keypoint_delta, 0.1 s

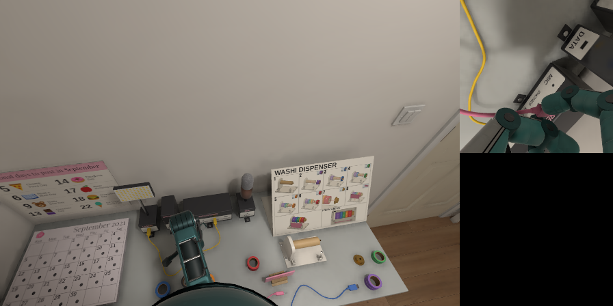R -145 820 336, -12 84 53, -19 -55 82, 23, tips 0 30 106, 13 8 135, -13 7 135. Base. Camera 913, 0 74 68, 100 0 0

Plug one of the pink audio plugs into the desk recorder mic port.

R497499514501494511509511487t500500500i486492488m514492488 B500500500
